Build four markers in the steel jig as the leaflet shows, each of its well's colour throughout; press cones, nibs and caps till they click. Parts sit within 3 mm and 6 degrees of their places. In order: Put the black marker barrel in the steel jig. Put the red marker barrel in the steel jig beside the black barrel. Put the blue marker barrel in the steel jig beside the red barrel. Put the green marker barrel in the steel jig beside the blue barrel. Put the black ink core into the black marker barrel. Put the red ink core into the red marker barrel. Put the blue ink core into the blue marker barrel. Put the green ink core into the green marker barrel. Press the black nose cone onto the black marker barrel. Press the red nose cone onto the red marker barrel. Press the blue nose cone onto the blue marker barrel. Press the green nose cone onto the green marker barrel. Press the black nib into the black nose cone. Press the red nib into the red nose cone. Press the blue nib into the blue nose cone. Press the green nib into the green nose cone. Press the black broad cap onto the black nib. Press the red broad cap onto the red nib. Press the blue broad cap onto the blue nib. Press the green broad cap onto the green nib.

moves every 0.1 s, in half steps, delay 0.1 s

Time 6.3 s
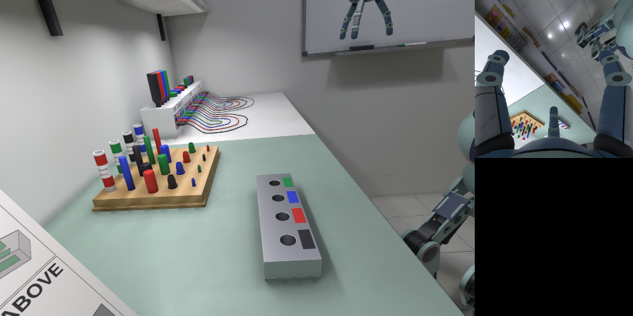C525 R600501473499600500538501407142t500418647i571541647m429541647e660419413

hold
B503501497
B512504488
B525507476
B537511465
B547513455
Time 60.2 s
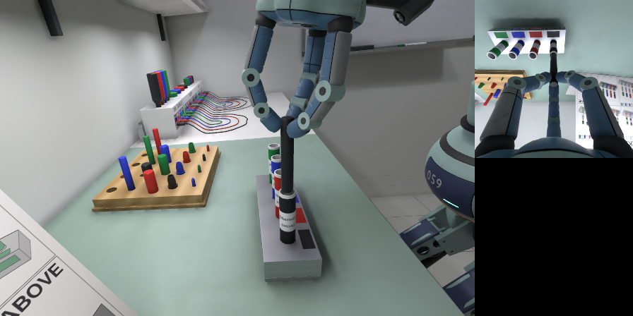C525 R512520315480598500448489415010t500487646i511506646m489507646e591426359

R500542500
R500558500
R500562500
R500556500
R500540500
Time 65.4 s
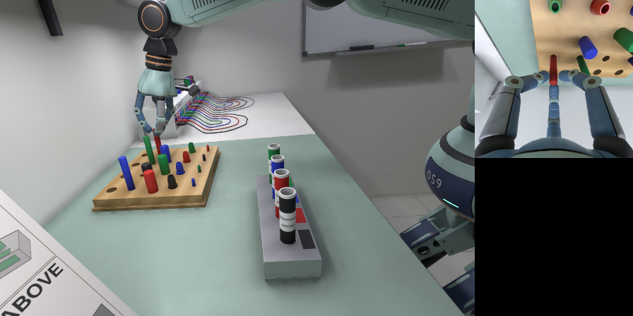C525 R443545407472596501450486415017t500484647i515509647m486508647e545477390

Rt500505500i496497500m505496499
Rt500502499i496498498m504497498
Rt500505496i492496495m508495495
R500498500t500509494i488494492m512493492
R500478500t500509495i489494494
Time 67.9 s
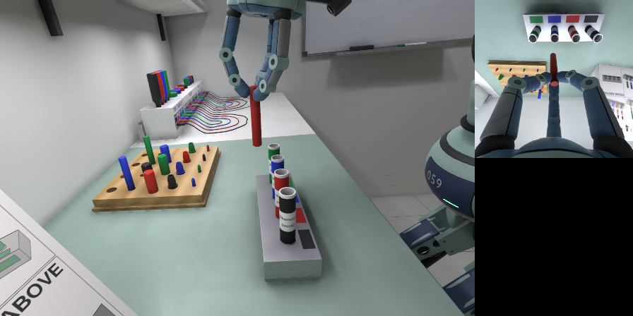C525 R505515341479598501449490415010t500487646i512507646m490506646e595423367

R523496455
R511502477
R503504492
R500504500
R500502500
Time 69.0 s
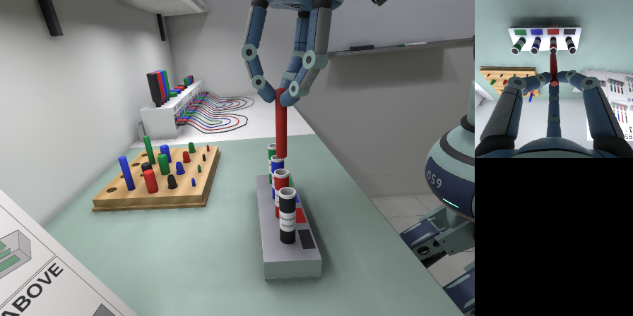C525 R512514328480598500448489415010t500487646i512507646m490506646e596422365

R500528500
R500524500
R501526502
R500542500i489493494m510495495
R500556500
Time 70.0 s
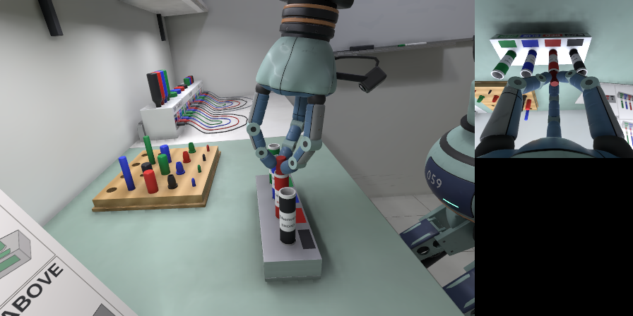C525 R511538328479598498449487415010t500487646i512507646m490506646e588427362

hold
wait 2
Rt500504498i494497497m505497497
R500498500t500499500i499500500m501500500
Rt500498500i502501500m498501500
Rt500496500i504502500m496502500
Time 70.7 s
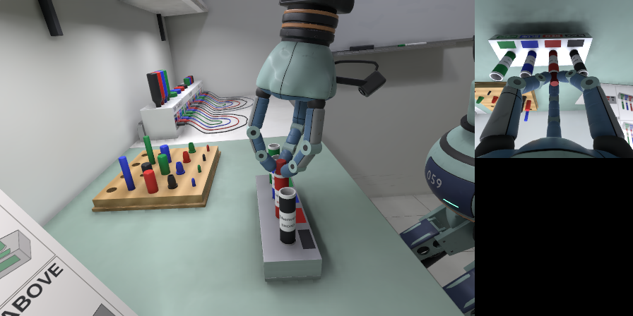C525 R511538328479598498449487415011t500486646i513507646m490506647e587427362

R502498499t500492500i507504500m491505500
R500494500
R482486509i503502500
R459480520m498501500
R432486533501500502500
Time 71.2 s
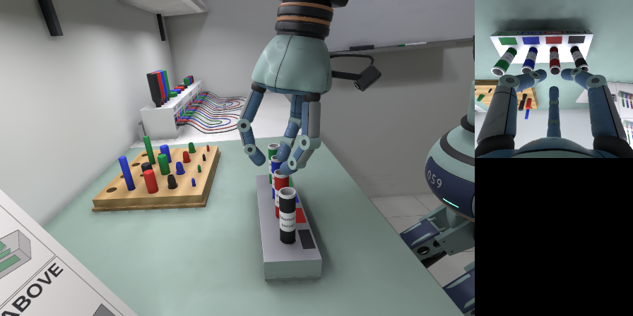C525 R509536329479598498449487415029t500478646i520511647m481511647e588427362

R413498540
R406506544501500502500
R403508547502500504500
R405508546503500505500
R405508546503500505500
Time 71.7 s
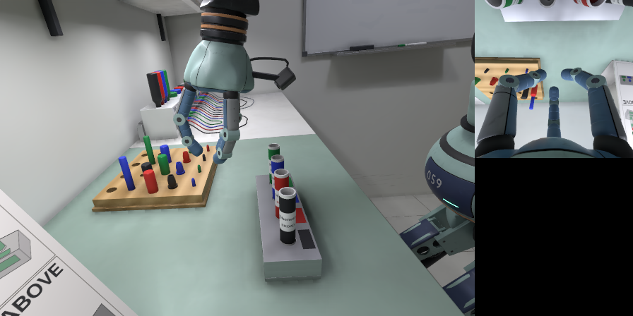C525 R485536341478597499449487415029t500478646i520511647m481511647e575435363

R405508546501500506500
R405508546501500506500
R402508546503500505500
R406508544
R407508543502502504500
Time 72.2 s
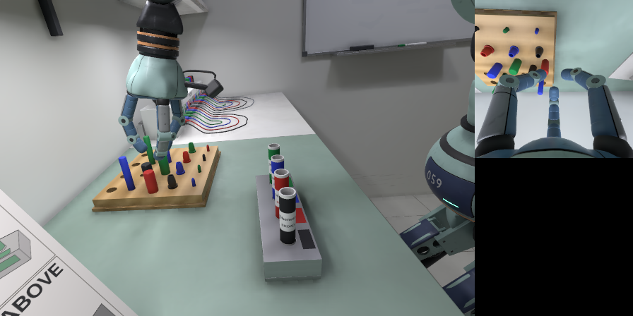C525 R461537352475597500449486415029t500478646i520511647m481511647e558451365

R411508541
R431510532502500504500
R457512521
R480510510
R492506502
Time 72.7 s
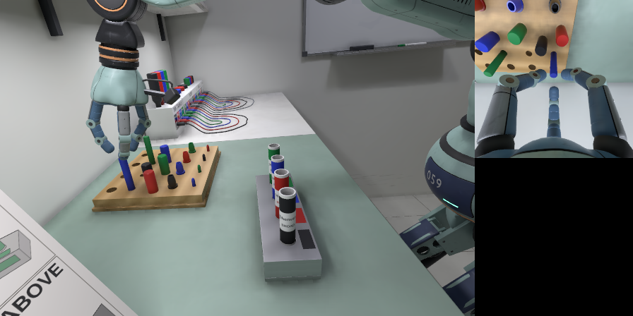C525 R441540362473596501449487415029t500478646i520511647m481511647e544476368

R497502499
hold
hold
hold
hold
R502512499t500504500i496498500m505497500
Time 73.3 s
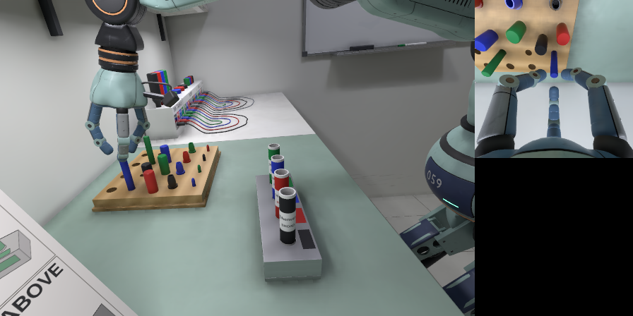C525 R440541362473596501449487415029t500478646i520511647m481511647e544478368

R502524499498500501500
R500524500t500504500i496498500m505497500
R500516500t500504500i495498500m505497500
R500508500t500504500i496498500m505497500
Rt500504501i495498500m505497500
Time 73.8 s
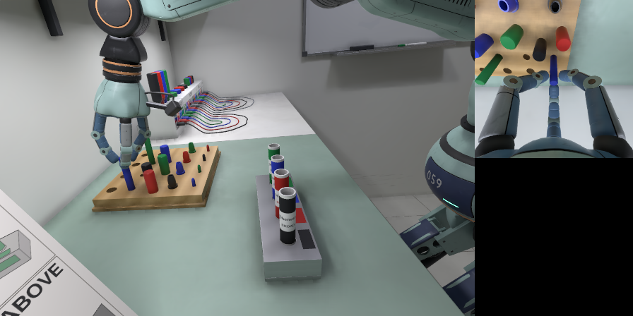C525 R440545362472596500449486415018t500483646i515508647m486508647e544477368

Rt500504500i495497500m505497499
Rt500501499i498499499m502498498
R500502500t500504497i495497496m507496496
R500498500t500507496i491494494m511494494
R500478500t500509496i489494494m512494493
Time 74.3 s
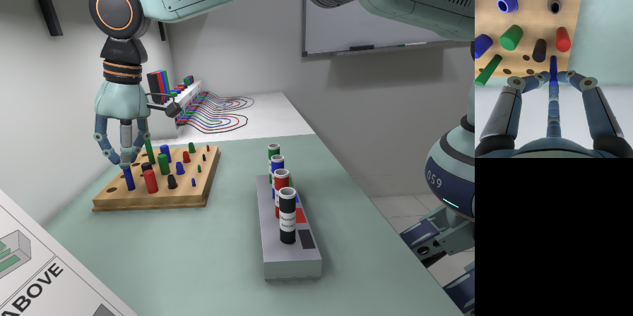C525 R440546362472596500449486415011t500485646i512507647m489506647e544477368

R502454499501500502500
R513436496500500509500m510494494
R531432491501500515500
R558434483
R579442475499500498500
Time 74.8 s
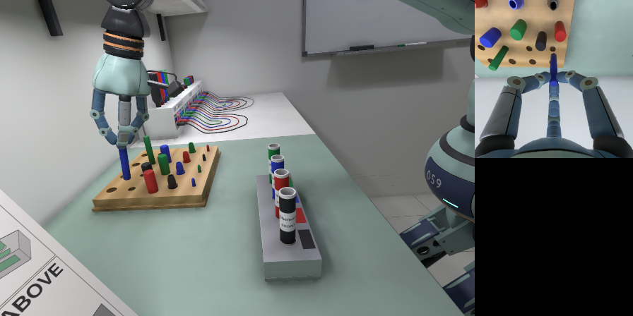C525 R443533361466594501450483415010t500486646i511507646m491506646e550463368

R589454472500500487500
R597462471499500480500
R599470470500500482500
R600474469500500487500
R600476469500500491500
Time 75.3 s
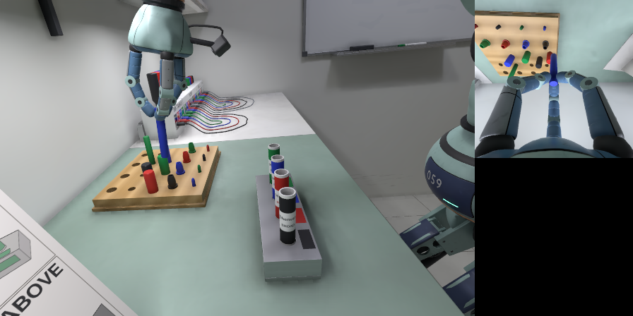C525 R465522354473596500449486415010t500486646i511507646m491506646e567441367

R600476469499500494500
R600476469499500494500
R600476469499500494500
R597478471
R591480471500500496500
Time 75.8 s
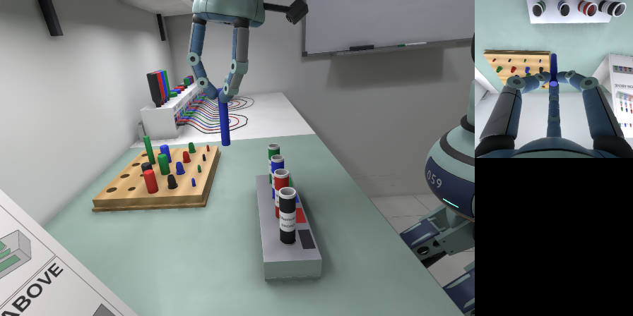C525 R495515345478598500449489415009t500486646i511507646m491506646e588426367

R572488478
R548496485
R522502491
R505506497
R499504498501500497500i490493494
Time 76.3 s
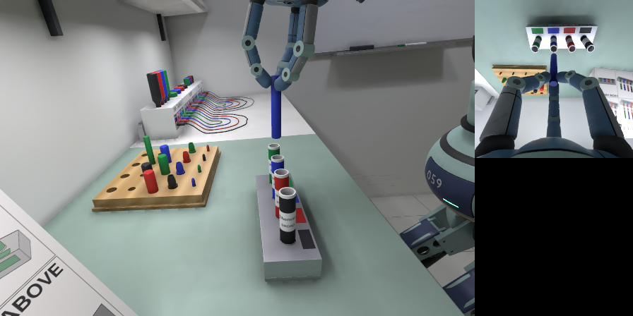C525 R512512340479598500448489415009t500486646i511507646m491506646e600420370

hold
R500500500
hold
hold
hold
R498518501
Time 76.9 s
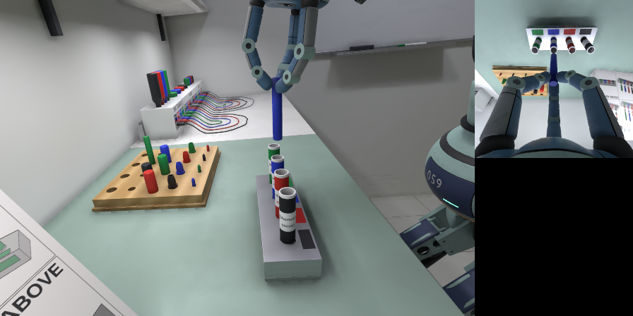C525 R512513340481598501448490415010t500486646i512506646m491506646e600421369

R497536499m509493495
R497536499
R500526500
R503524501
R500528500
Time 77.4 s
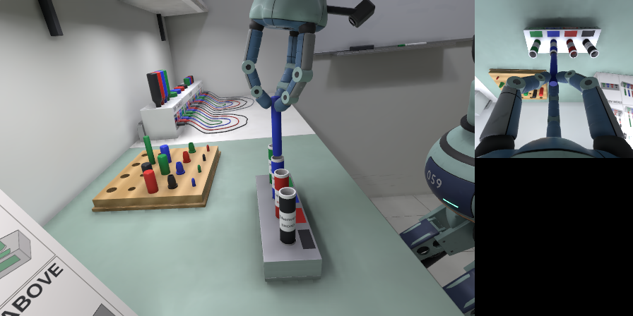C525 R512519340481598501448490415010t500486646i512506646m490505646e597422368

R498542501
R500556500
R500560500
R500558500
R500540500
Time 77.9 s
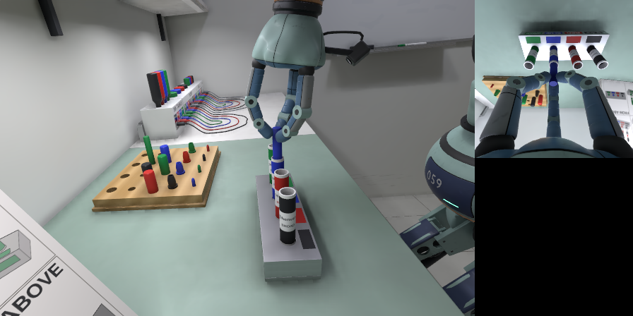C525 R512532340481598501448490415010t500486646i512506646m490505646e592424366

R500522500
R502510499
hold
hold
hold
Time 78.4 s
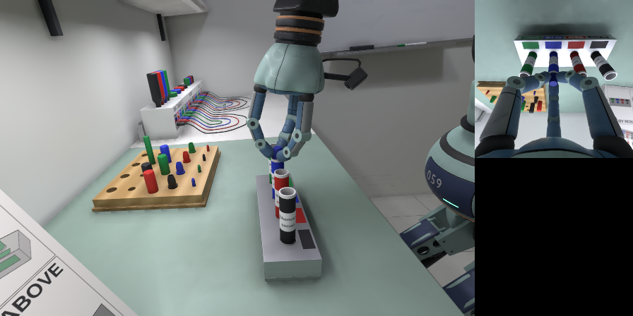C525 R512538340481598501448490415010t500486646i512506646m490505646e589426365

R500498500t500505498i495497498m505497498
Rt500499500i499500500m501500500
R500498500t500498500i502501500m498501500
Rt500496500i504502500m496502500
R500498500t500493499i507504499m491505499
R499494503t500494500i506504500
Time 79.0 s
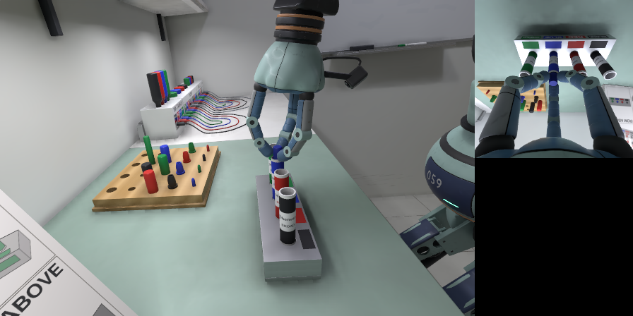C525 R512538340481598501448490415013t500484647i513507647m489506647e589426365

R486480513t500497500
R469468524
R446476540501500502500
R426492554
R418504560499500503500
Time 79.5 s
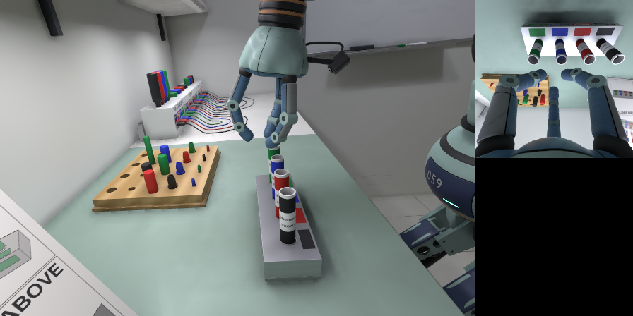C525 R505533345480598501448490415029t500478646i519511646m481511646e588426367

R416508561
R417508563502500504500
R417510563503500505500
R418510560500500504500
R416510561500500504500
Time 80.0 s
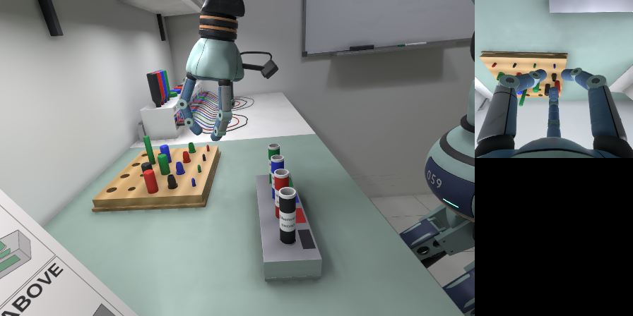C525 R485534360479598501449489415029t500478646i519511646m480511646e574435370

R418510560500500504500
R416508561500500504500
R417508563500500504500
R417510563
R420510559502500504500
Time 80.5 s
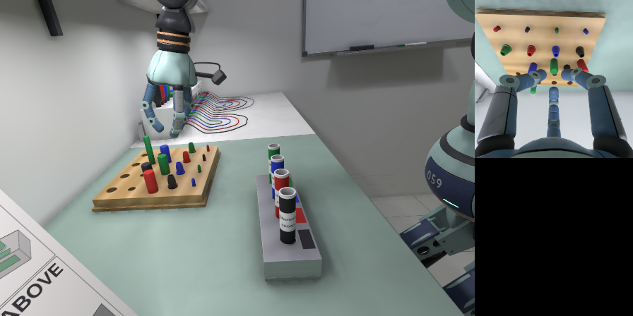C525 R462536377476597500449488415029t500478646i519511646m480511646e558451376

R424510555502500504500
R442512541
R461514526
R481510511
R495506503
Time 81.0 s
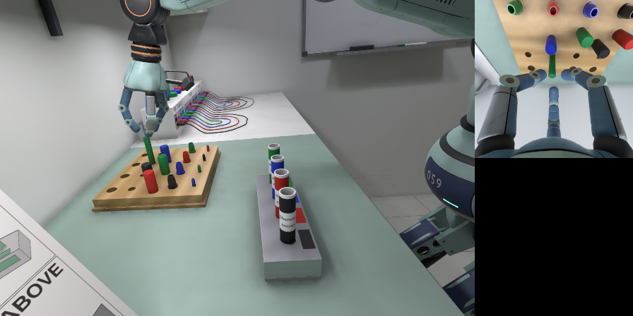C525 R442540392475597501449488415029t500478646i519511646m480511646e544475382

hold
hold
hold
hold
hold
R500512500t500504500i496498500m504498500
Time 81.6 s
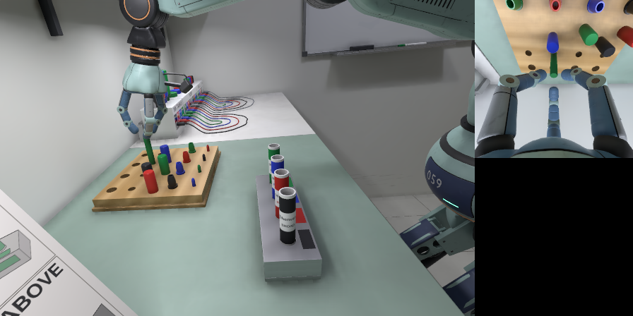C525 R442540392474597501449487415029t500478646i519511646m480511646e544476383

R500524500
R500524500t500504500i496498500
R500518500t500504500i496498500m504498500
Rt500504500i496498500m504498500
R500502500t500504500i496498500m504498500
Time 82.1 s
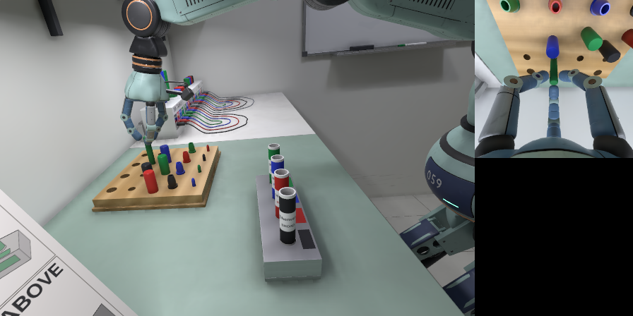C525 R442545392475597501449487415019t500483646i515509646m484509646e544477383

R500500500t500504500i496497500m504498500
Rt500504500i496497500m504498500
Rt500501499i497498498m503498498
R500498500t500504497i493496496m507496496
R500478500t500508495i490494493m510494493
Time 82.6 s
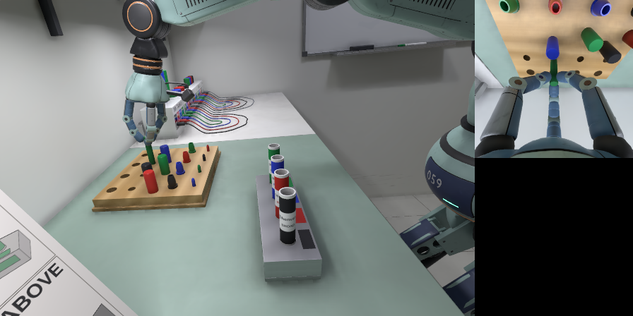C525 R442545392474597501449487415012t500486647i512507647m488507647e544477383

R502454499499500503500
R511438495499500512500m509495495
R527436487500500518500
R549436474502500513500
R567444463501500502500
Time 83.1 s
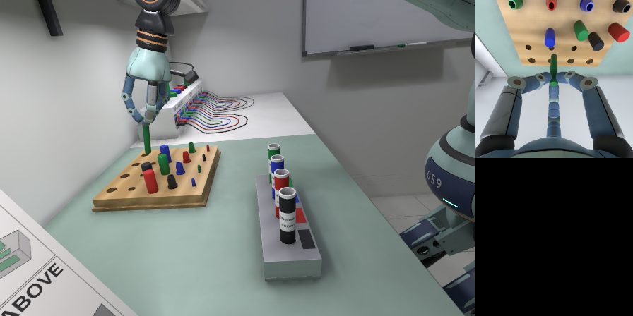C525 R446532390466594501451483415010t500487646i511506646m489506645e551462382

R576454459500500491500
R580464454498500483500
R584470453499500480500
R585474452500500482500
R585476452
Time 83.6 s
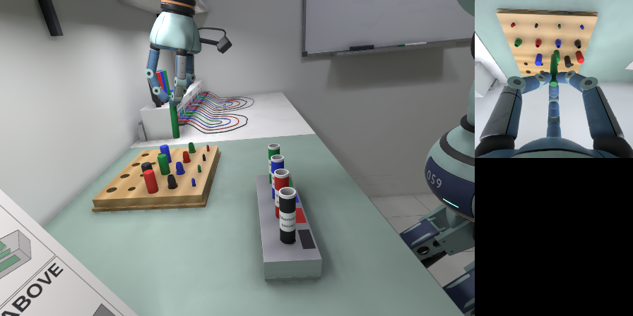C525 R467521378474597501449487415010t500487646i511506646m489506645e566441376

R587476451500500491500
R589476450
R587478451499500494500
R587478451
R585478452500500496500
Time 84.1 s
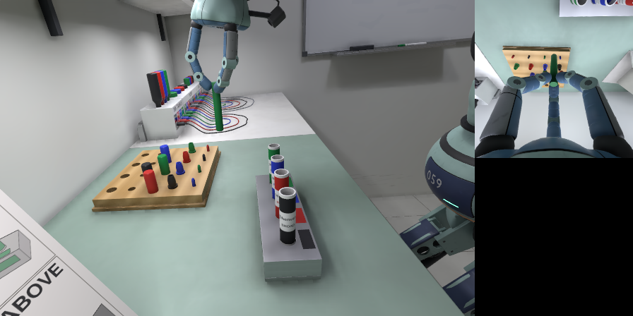C525 R492515364479598501449490415010t500487646i511506646m489506645e585428372

R582480453500500496500
R576484456
R559496467
R539508479
R517510489
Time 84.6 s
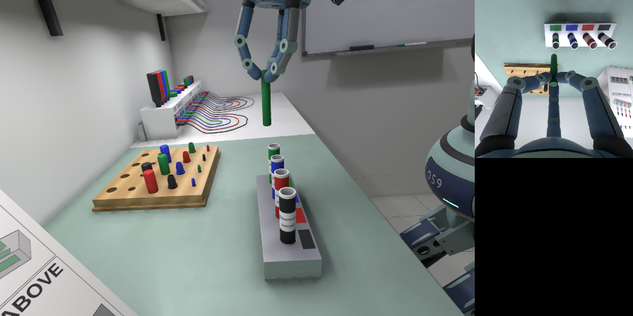C525 R511511353480598501448490415010t500487646i511506646m489506645e602420372

R503508496
R499504498499500498500
hold
hold
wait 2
R501518502
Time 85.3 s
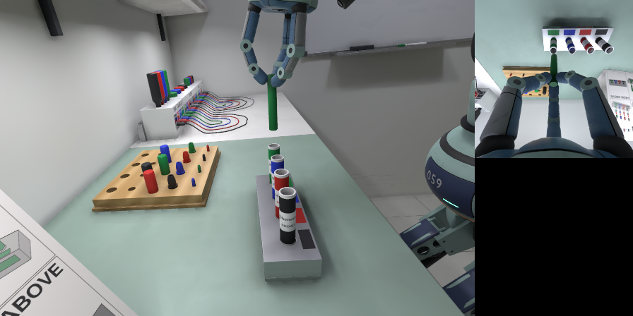C525 R513513352481598500448491415010t500487646i511506646m489506645e602420372

R501534502501500502500
R500534500
R500526500501500502500
R500524500
R500528500
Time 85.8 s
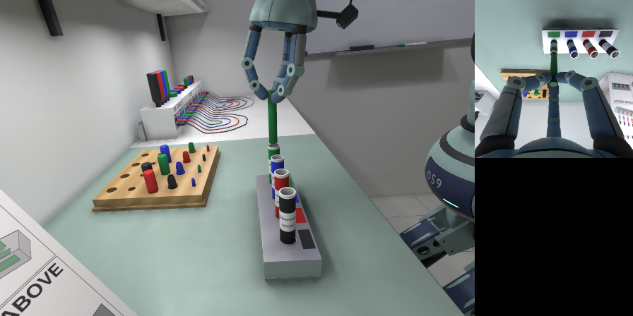C525 R512520353480598501448491415010t500487646i511506646m489506645e600420372

R500542500
R500556500
R500562500
R500558500
R500540500
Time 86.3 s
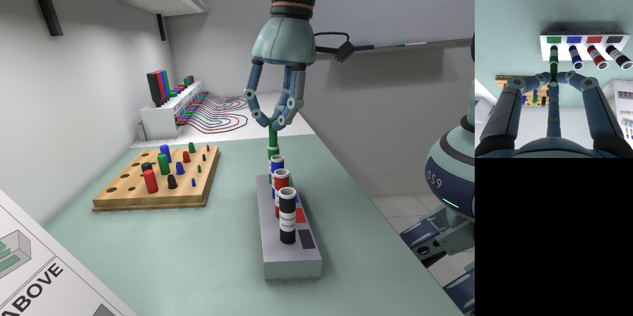C525 R512532353480598501448491415010t500487646i511506646m489506645e594423370

R500522500
Ri491494495m508494496
hold
R500500500
hold
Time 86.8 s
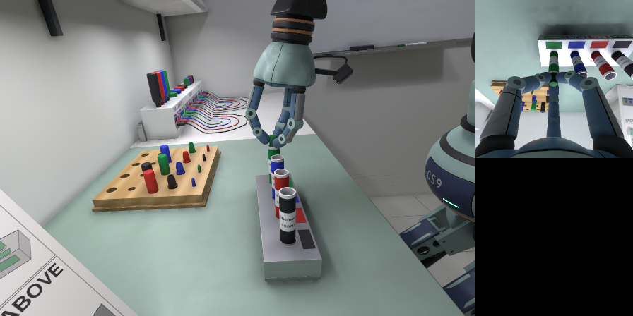C525 R512538353480598501448491415010t500487646i511506646m488506646e591424369

Rt500506497i493495496m506496496
Rt500502499i498498499m502499499
R500498500t500499500i501501500m499501500
Rt500497500i503502500m497502500
Rt500495500i504502500m496502500
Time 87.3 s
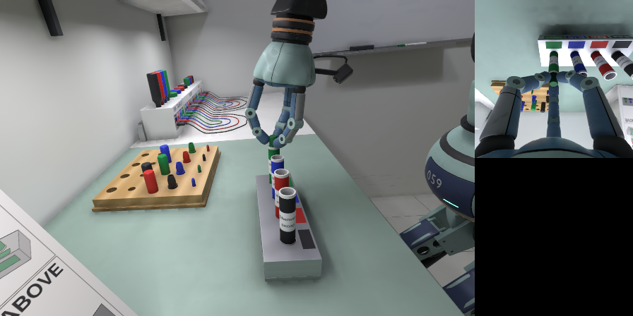C525 R512538353480598501448491415013t500485646i512507646m487507646e591424369

R500498500t500488500i510506500m490506500
R496496502500502500500t500491501m492505501
R479488503499508498500
R456484506498518496500
R440494509497528495500t500499500
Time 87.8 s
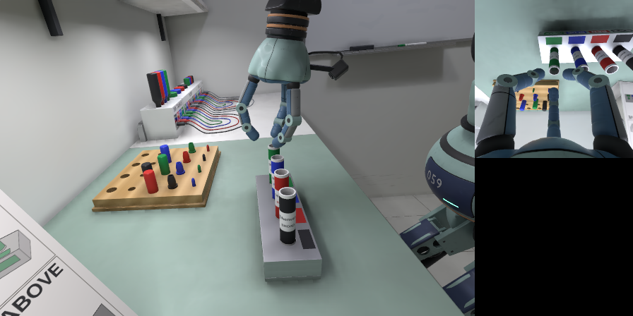C525 R509536353481598502445491417035t500475647i522513646m478512646e591425369

R434506510496532493500
R434512510496534493500
R438514510496536493500
R444512507496534493500
R444512509497534495500
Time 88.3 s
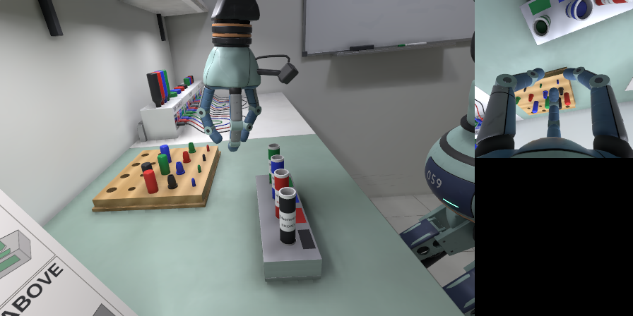C525 R492538356489599503421493439036t500474647i522513646m478513647e576434368

R444512509497534495500
R442512508496534495500
R438512510496534495500
R436514511496534493500
R429518510496534493500
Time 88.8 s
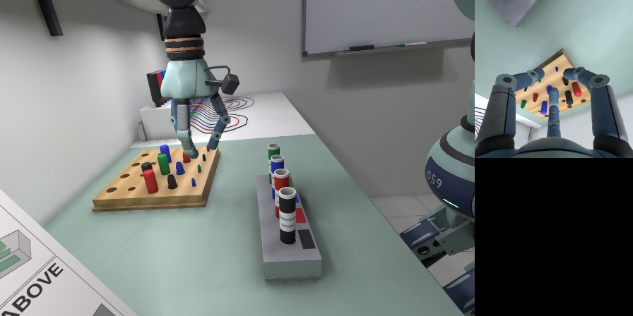C525 R476541358497600502405497468036t500474647i522513646m478513647e561447367

R426522512497530495500
R441526511499518498500
R463526507
R483518502
R493510499499500503500
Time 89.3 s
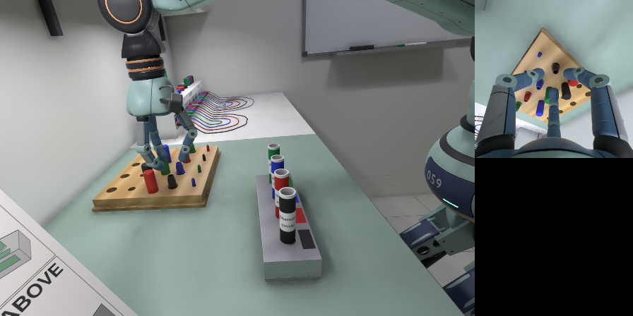C525 R462547361501600500401501485036t500474647i522513646m478513647e547469368

hold
R500500500
hold
hold
hold
R500516500t500505500i497498500m504497500
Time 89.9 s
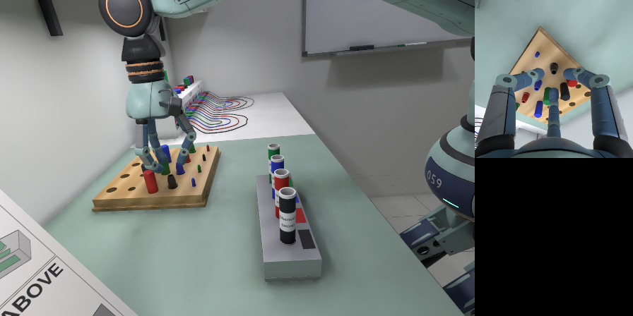C525 R461548361500600500401500485036t500474647i522513646m478513647e547470368

R500534500
R500542500t500505500i497498501m505497500
R500538500t500505500i497498501m505498500
R500530500500500500500t500505500i496498500m505498500
R500520500t500505500i495497500m505497500
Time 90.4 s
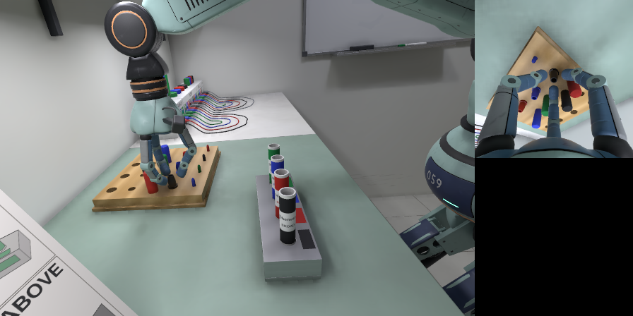C525 R461555361500600500401500485027t500479647i520511647m482510647e545473368

R500510500t500505500i495497500m505497500
Rt500505500i495497500m505497500
Rt500505500i495497500m503498500
Rt500500499i495497499m500500499
Rt500504498i496497498m505497497
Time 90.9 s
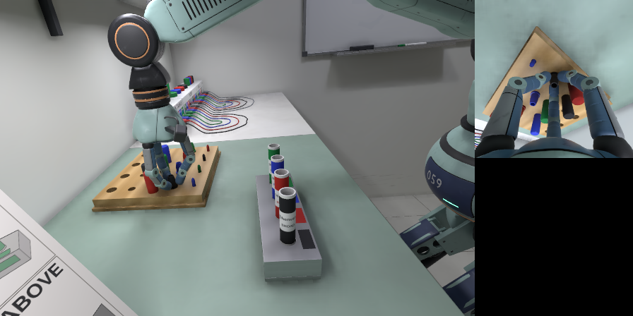C525 R461558361500600500401500485013t500486647i513508647m488507648e545474368

R500498500t500507496i492495495m510494494
R500486500t500508497
R504474498
R522466481500492500500m509495496
R542462462500482500500
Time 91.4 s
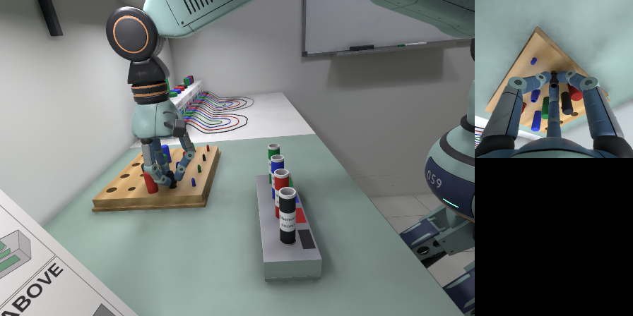C525 R462555361500600500401500485011t500487647i512507647m489507647e546472368

R557458448500472500500i492495495m509494495
R565460442499466498500
R563466442499464498500t500508496i491495495m510493494
R560468444499464498500t500509496i490494495m511493494
R555470449501464497500t500510495i489494494m512493493
